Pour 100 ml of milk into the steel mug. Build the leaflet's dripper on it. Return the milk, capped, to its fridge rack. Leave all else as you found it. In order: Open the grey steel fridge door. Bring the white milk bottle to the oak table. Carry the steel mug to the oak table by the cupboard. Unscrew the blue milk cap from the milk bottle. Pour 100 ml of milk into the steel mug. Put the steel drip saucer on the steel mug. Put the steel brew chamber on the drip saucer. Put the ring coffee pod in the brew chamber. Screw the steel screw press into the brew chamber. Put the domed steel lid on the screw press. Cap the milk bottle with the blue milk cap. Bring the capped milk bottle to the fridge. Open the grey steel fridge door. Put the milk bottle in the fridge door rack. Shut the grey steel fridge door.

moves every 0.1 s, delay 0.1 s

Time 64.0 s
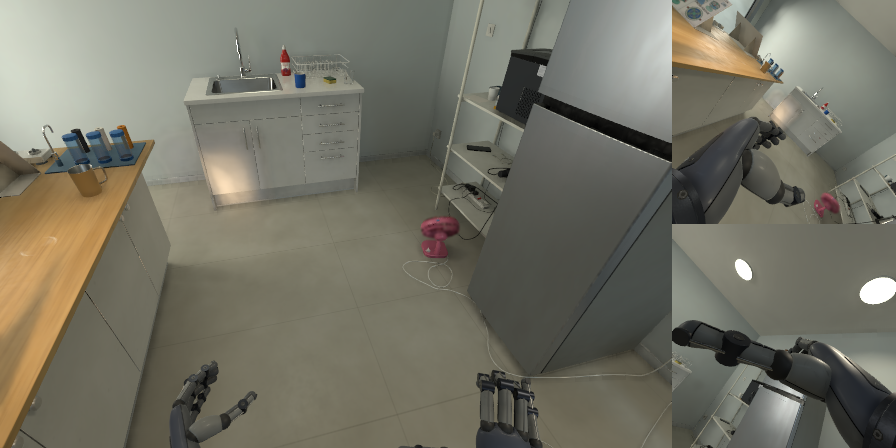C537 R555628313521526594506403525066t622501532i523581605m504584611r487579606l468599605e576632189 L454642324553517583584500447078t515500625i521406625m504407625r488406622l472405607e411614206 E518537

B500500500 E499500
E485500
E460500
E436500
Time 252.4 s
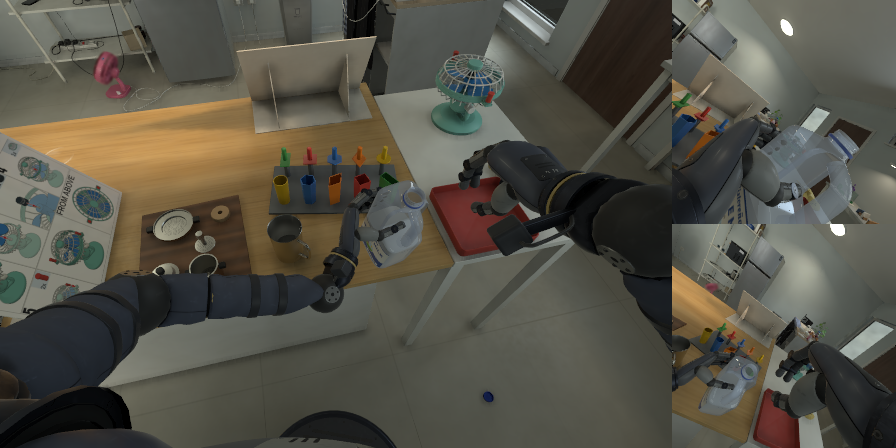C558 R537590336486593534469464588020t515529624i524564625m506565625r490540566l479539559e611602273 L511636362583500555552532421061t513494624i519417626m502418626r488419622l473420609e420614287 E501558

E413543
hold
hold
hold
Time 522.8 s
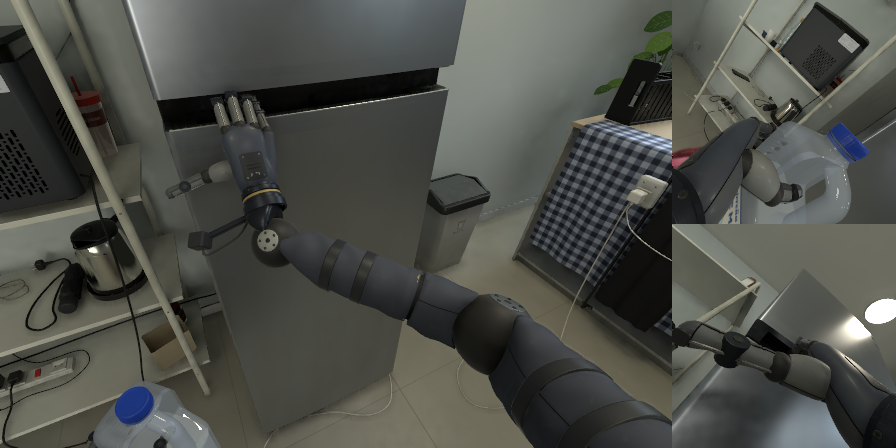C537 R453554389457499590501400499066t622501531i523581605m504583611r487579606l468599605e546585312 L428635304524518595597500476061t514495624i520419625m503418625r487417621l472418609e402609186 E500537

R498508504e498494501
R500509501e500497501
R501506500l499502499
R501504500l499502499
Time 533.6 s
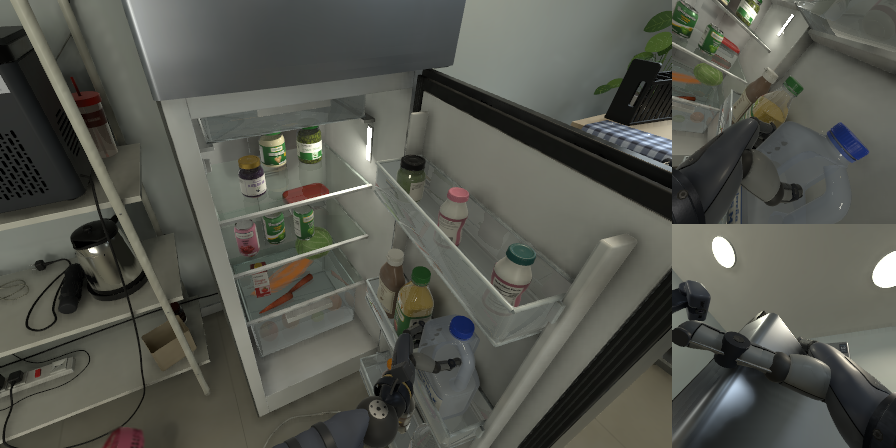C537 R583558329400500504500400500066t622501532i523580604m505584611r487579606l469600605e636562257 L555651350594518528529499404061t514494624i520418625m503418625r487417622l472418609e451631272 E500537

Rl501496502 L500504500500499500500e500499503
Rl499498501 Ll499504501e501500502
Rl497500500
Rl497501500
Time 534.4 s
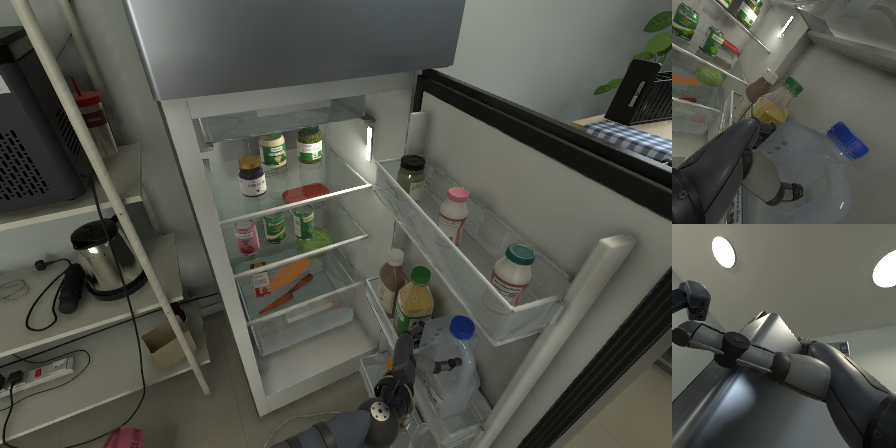C537 R583559329400500504500400500066t622501532i523580604m505584611r487580606l466601604e636562257 L555651350594518529530500405061t515494624i521418625m504418625r487417622l473418609e450631273 E500537

Rl505495503
L500498500499500500500
Rl504493503
Rl502494503
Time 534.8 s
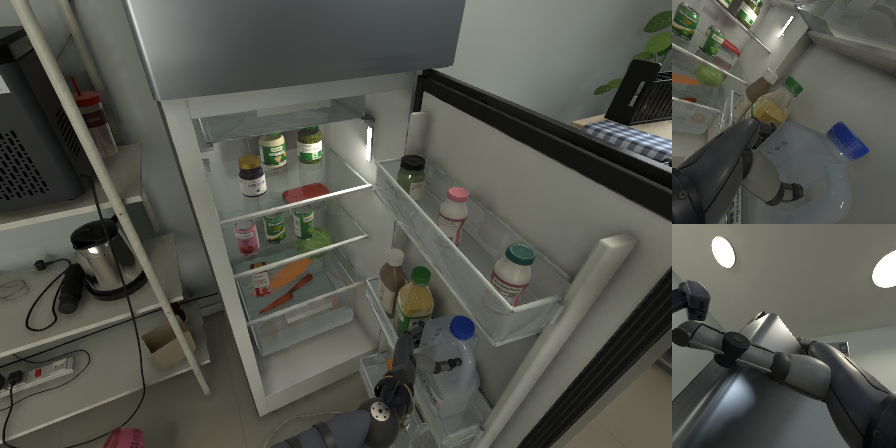C537 R583558329400500504500400500066t622501532i523580604m505584611r487579606l469600604e637562257 L555651349594518529530500405061t515494624i521418625m504418625r487417622l473418609e450631273 E500537

Rl500496502
Rl498498501 L500498500499500500500
Rl497499501
Rl497499500
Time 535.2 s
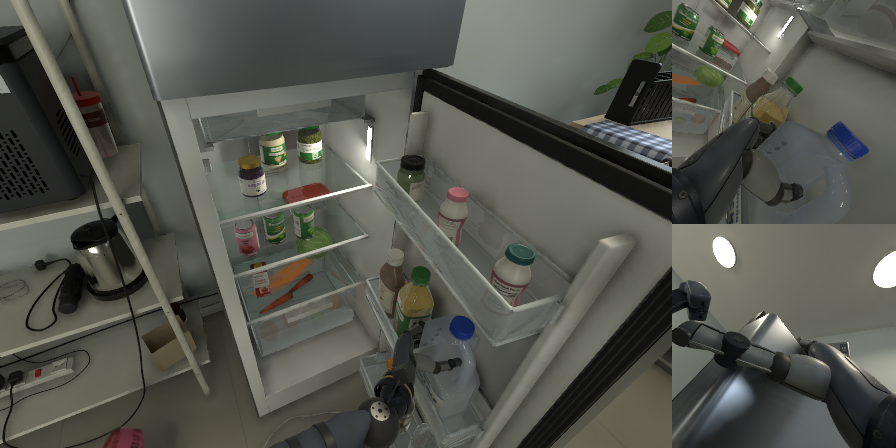C537 R583558329400500504500400499066t622501532i523580604m505584611r487579606l468600605e636562257 L555651349594519529530500405061t515494624i520418625m504418625r487417622l472418609e450631273 E500537

Rl498500500
Rl500498501 L500501500500500500500t503464495i500519497m501511497r500505500
R498501498l502495503 L500503500500500499500t501489500i500505500m500503500r500501500l500501500
R496501497499501500500l504494503 L499504500t500501500i500499500m500499500r500499500l500499500
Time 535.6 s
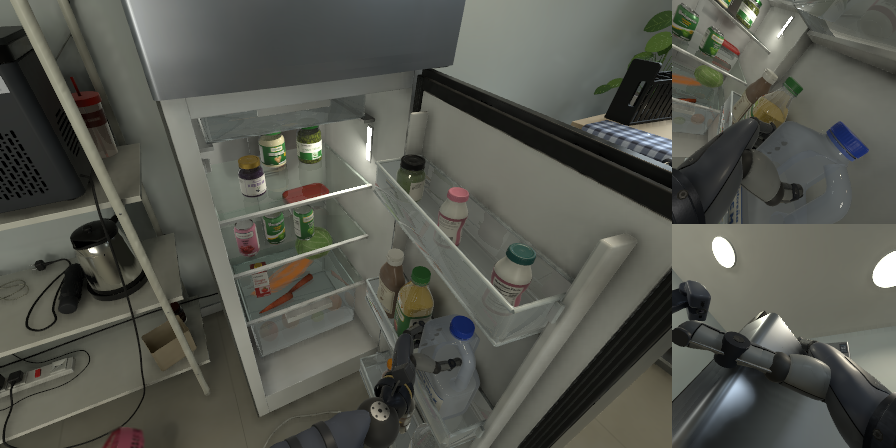C537 R583559329400500504500400500066t622501532i523580604m505584611r487580606l466601604e636562256 L555651349594518529530501405061t515495624i520418625m504418625r487417622l472418609e450631273 E500537

R496501497l505493503 L500504500t500502500i500498500m500498500r500498500l500498500
Rl505494503 L500504500t500503500i500497500m500497500r500496500l500496500
R498502498l504496502 Lt499503500i500496500m500496500r500495500
Lt499506500i500490500m500490500r500491500l500492499
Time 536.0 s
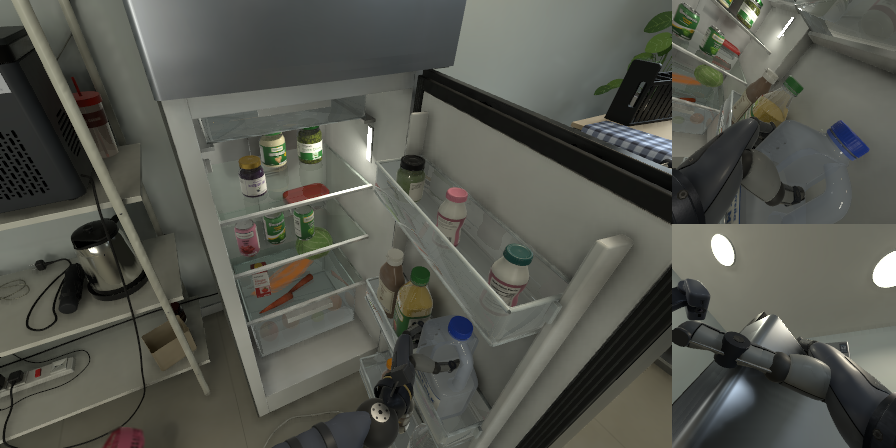C537 R582558328400500505500400500066t622501532i523580604m505584611r487579606l469599605e637562255 L555652350594517529530500405069t516499624i520415625m504415625r487414622l473414609e451631273 E500537

R499503499l502498501 Lt499504500i500492500m500492500
R499502499l500499500 L499501499t499501500r501496500
R499502499l498500500 L494501498l500497499
R498502499l496500500 L487501496t498500500
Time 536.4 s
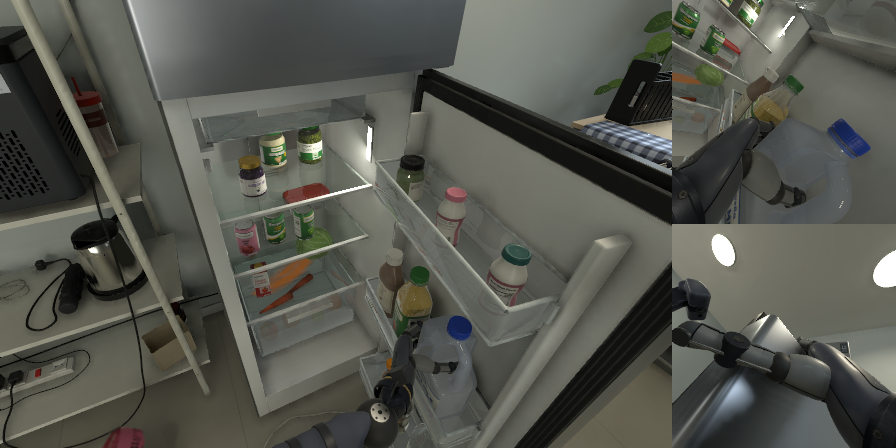C537 R582558328400500505500400500066t622501532i523580604m505584611r487579606l469600604e637562255 L555652349594518529530500405080t516501625i521406625m503407625r487406622l473407608e450631272 E500537

R498502499499500501500l496501499 L481501494t499496500i500502500m501501500
Rl497501499 L477500493t499490501i500505501m501503500
R499502500l499501500 L473500492t500487501i500507501m500504500
R499502500l501500500 L470500492t499502500i501498500m500499500
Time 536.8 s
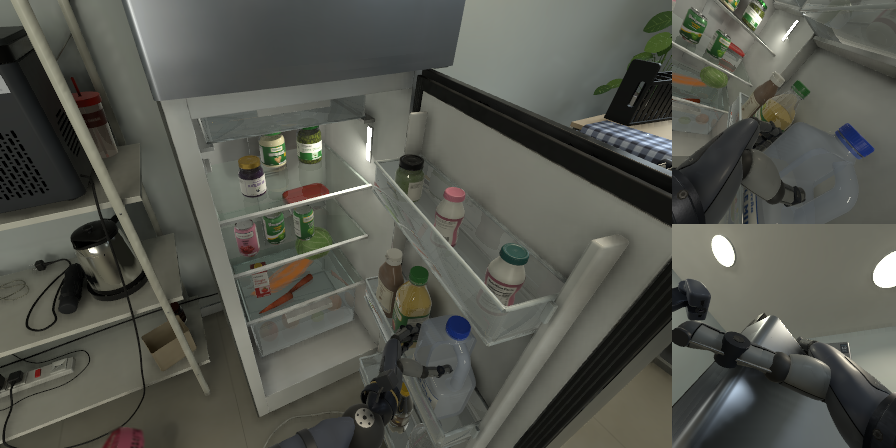C537 R581558328400500505500400500066t622501532i523580604m505584611r487579606l465601604e637562256 L546652347594518529530500405072t516496625i520410626m504408625r488406622l472405607e440633269 E500537

R499502500l504500500 L467497492t498506499
R499501500l505498501 L465492491t497508498
R498501500l504496502 L465488489t499503499
R498501499l503494503 L464488488500499499500
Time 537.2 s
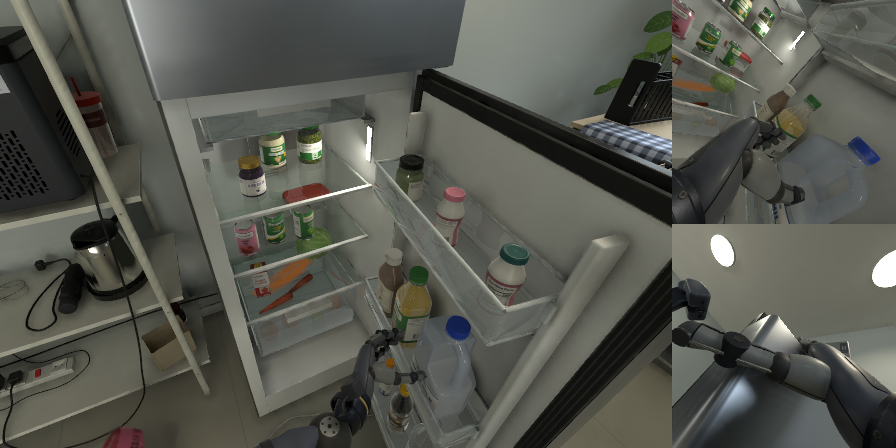C537 R581558328400500505500400500066t622501532i523580604m505584611r487579606l469602603e637562255 L532650343594518530530500405078t515500624i521407626m504407625r488406622l472405607e424632265 E500537

Rl502494503 L459492485500494499500e465496481
R497502499l500494503 L454496481500488500500e468498471
R493502498499501500500l498494503 L452498479500485500500t500499500e471498465
R486502496499502500500l496495503 L451498480500485499500
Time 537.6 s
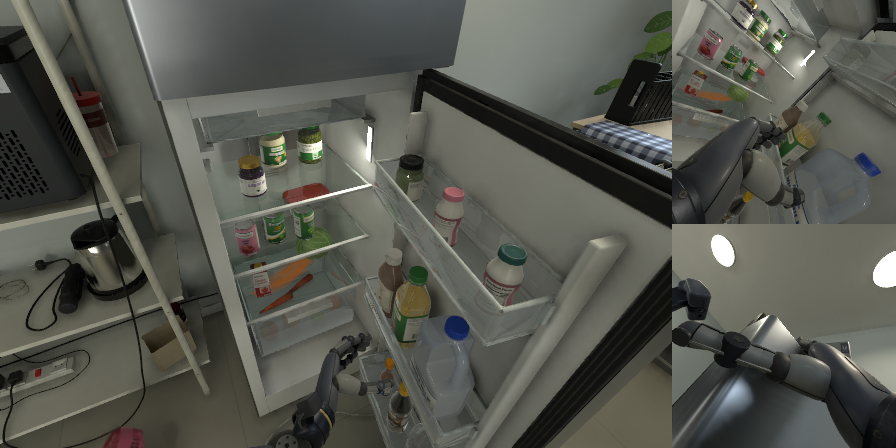C537 R580558328400500505500400500066t622501532i523580604m505584611r487579606l469600605e637562255 L513647336590518540541499409078t515500624i521407626m504407625r488406622l472405607e410630254 E500537

R477502495499503500500l496496502 L450498481501485499500
R469502494499504500500 L450498480501485500500
R460503494499506500500l499498501 L451498480500485500500
R454502496499506500500l501500500 L451499481500484499500
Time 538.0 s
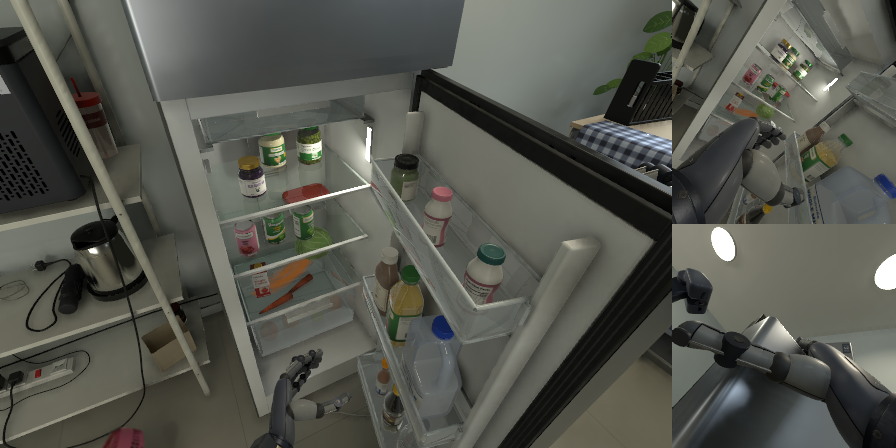C537 R570558326401500511500400500066t622501532i523580604m505584611r487579606l466599605e637562252 L491646328579518559560500420077t515499624i521407626m504407625r488406622l472405607e400627240 E500537

R452502497499506500500l503501500 L451499481500484499500
R452502499499507500500l505501500 L451499481500485499500e480485476
R453501501499507500500 L451499481501485500500e480484479
R454501503499507501500l501499501 L451499481501484500500e483483479
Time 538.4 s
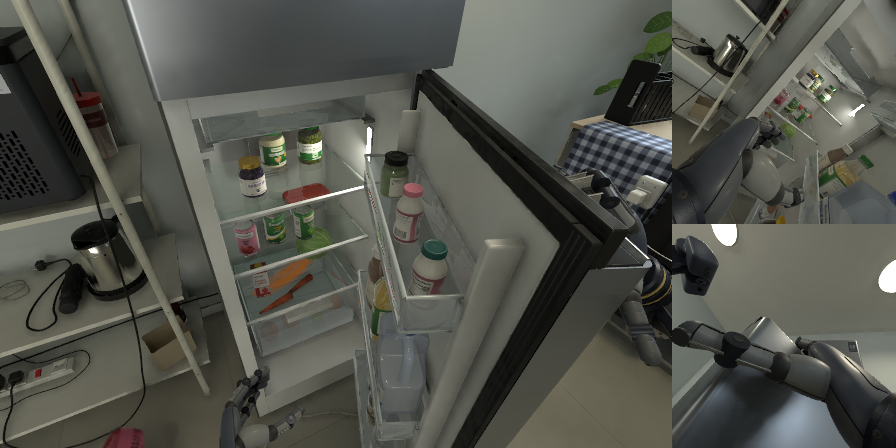C537 R551558325402500522500400500066t622501532i523580604m505584611r487579606l471601604e637563255 L470645320564518575576499435077t515499624i521407626m504407625r488406622l472405607e391620229 E500537

R454501504499507501500l498497502 L451498481500484500500
R454501505499507500500l495494503 L451498481500484500500
R454501508499506499500l493491504e488508531 L451499481501484500500
R455501511499507500500l492492504 L451499482501484499500
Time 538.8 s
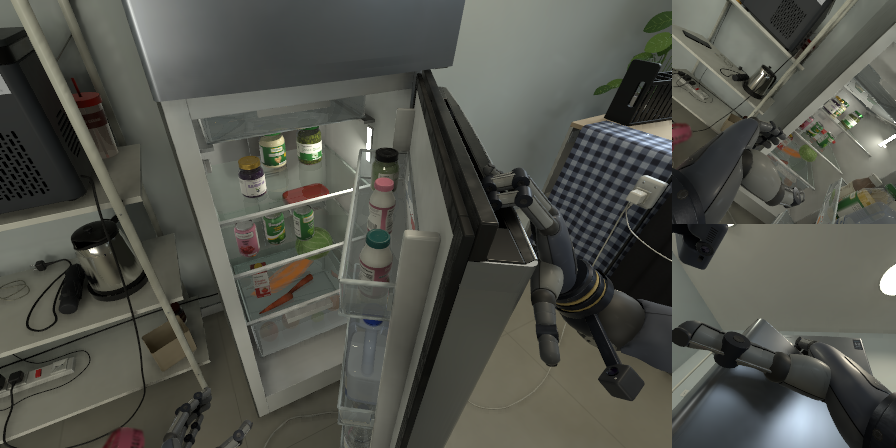C537 R531558327405499531501400500066t622501532i523580604m505584611r487579606l469600605e633567266 L448644312545518587589500454077t515499624i521407626m504407625r488406622l472405607e384612221 E500537

R456502514499507500500l495493503 L451499482500485499500
R460502513499506500500l500494503 L456499484500486500500
R476503509l504496502 L473500491500491500500
R493503505498502501500l507498501 L491501498
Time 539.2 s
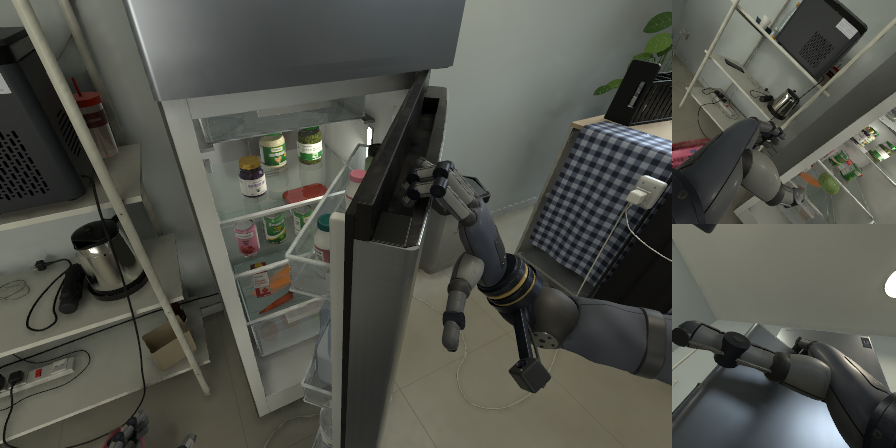C537 R514558331408500540500400499066t622501532i523580605m505584611r487579607l465597606e626572278 L429643304527518595596499473077t515499624i521407626m504407625r488406622l472405607e379604216 E500537

Rl506501499
Rl503504498
R503503500l501506497
Rl500507496
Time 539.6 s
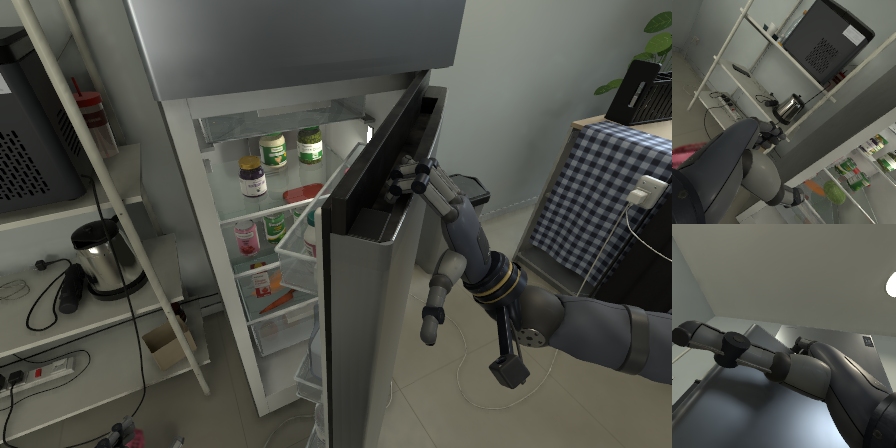C537 R513558332409500541500400500066t622501532i524580605m505584611r487579606l470601604e626572278 L428643304526518595597499474077t515499624i521407626m504407625r488406622l472405607e379605216 E500537

Rl500504498 L498501501
Rl498498501 L498502501
Rl497496503 L499501501
hold
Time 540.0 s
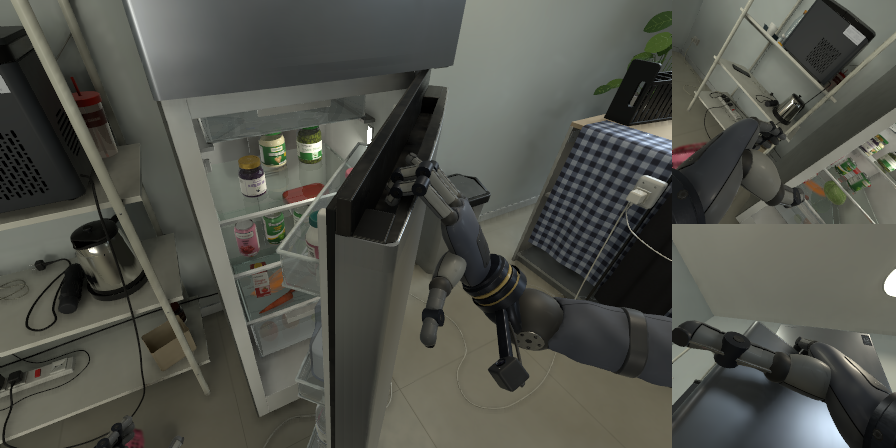C537 R513558332409500541500400501066t622501532i524580604m505584611r487579606l468604602e626573278 L427644304526518595597499474077t515499624i521407626m504407625r488406622l472405607e379605216 E500537

hold
Rl500498501
R496501502
R481501509500502500500
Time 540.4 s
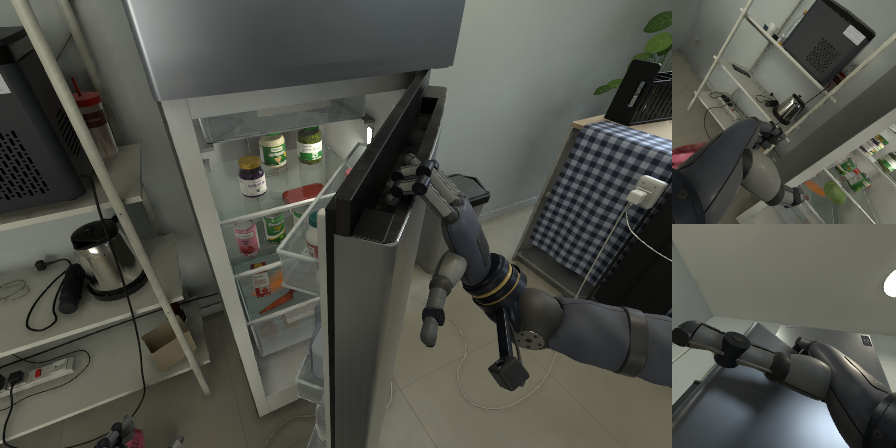C537 R513558332409500541500400500066t622501532i524580604m505584611r487579606l468603603e626573278 L427644304526518595597499474077t515499624i521407626m504407625r488406622l472405607e379605216 E500537

R465502516500505500500e476514530
R456503521500506500500e468516536
R454504523499507500500l499499501e464518535
R456503525498509500500
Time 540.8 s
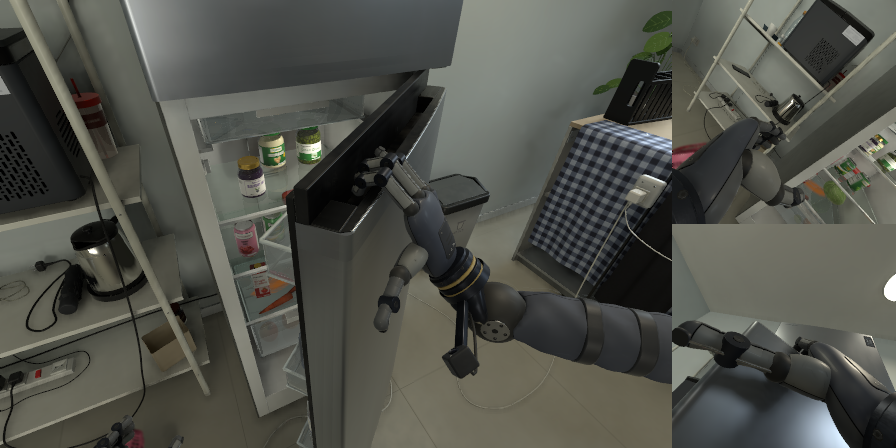C537 R500558339412499548500400499066t622501532i524580604m505584611r487578606l469603603e614579292 L427644304526518595597499474077t515499624i521407626m504407625r488406622l472405607e379605217 E500537

R461502526499511500500
R464501526500512500500
R465501527499512501500e457513523
R465501530499512501500e456508522
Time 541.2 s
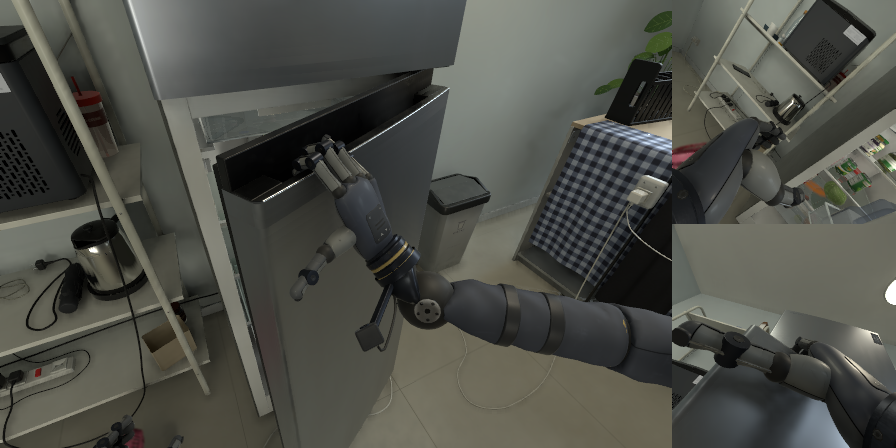C537 R483558350421500561500400499066t622501532i524580605m505584611r487578606l468603603e596585303 L427643304526518595597499474077t515499624i521407626m504407625r488406622l472405607e379604216 E500537

R465501532500512500500
R467501533500512500500
R469501534499512501500
R471501535499512501500
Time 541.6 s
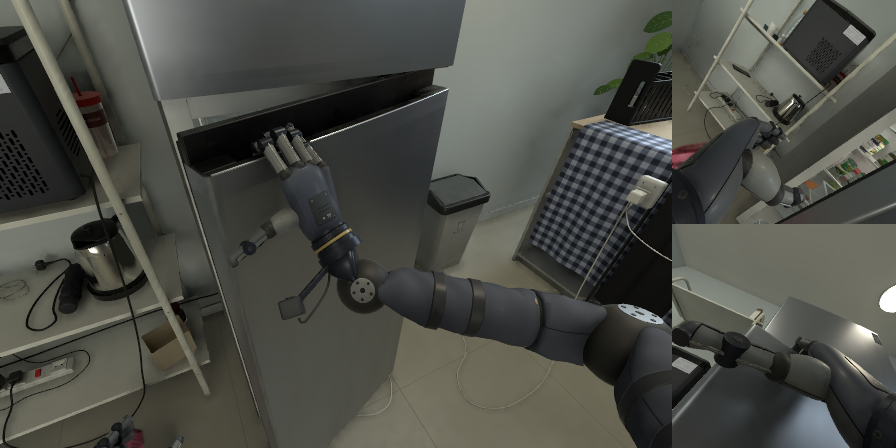C537 R469558363433500574500400499066t622501532i524580605m505584611r487578606l468603603e577588310 L427644304526518595597499474077t515499624i521407626m504407625r488406622l472405607e379605216 E500537

R473501535500511500500e455498510
R476501534500510500500e458495508
R479501532499510501500e460495505
R483500527499509501500
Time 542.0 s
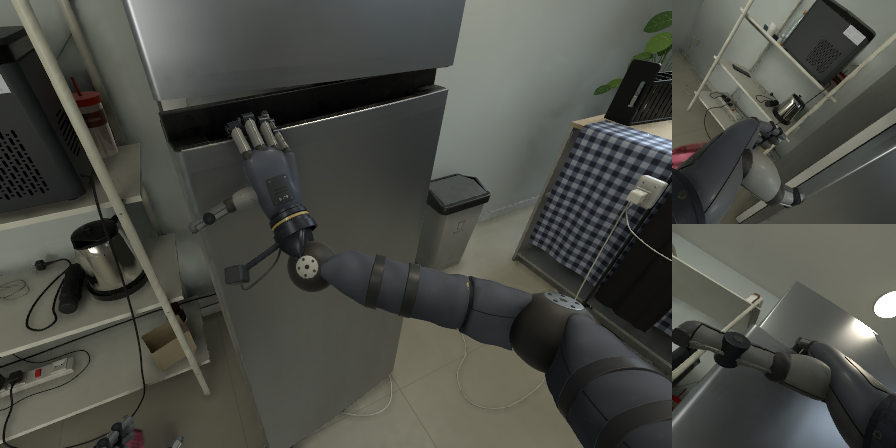C537 R458558378445500584500400500066t622501532i524580605m505584611r487578606l468603603e559586313 L427644304526518595597499474077t515499624i521407626m504407625r488406622l472405607e379604216 E500537

R487500524500507501500
R490500520500506501500
R492501516500505500500e480492501
R494501512500503500500i500499499e487489502
